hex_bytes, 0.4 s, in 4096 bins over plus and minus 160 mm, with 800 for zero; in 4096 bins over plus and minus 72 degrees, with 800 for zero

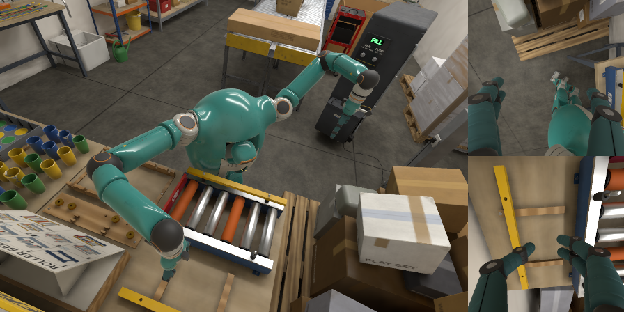R -85 745 216, 2 100 4, 31 -5 95, 34, tips 0 -26 145, 12 25 147, -12 26 146. L 552 593 772, 0 100 0, -60 0 -80, 126, tips 0 75 145, 12 -74 147, -12 -74 147. Base. Camera 930, 9 73 67, 99 -12 0

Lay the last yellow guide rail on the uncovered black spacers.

8D2395837800800800B9A800800800800800800800800800800800800800800800000800800800800800800800800800800800800
